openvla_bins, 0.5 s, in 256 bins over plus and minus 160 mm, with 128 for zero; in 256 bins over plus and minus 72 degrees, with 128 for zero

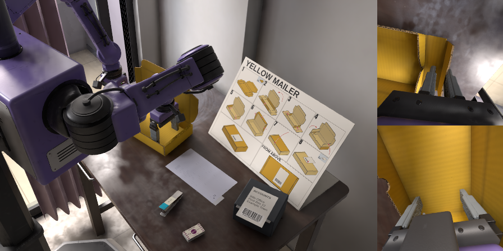R -81 29 1375, 0 74 67, 64 -51 57, 89. L -262 -86 1472, 6 78 63, -76 -37 53, 22. Base. Camera 957, 0 -74 -67

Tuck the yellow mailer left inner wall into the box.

128 128 128 128 128 128 243 126 128 129 128 128 128 0 128 128 128
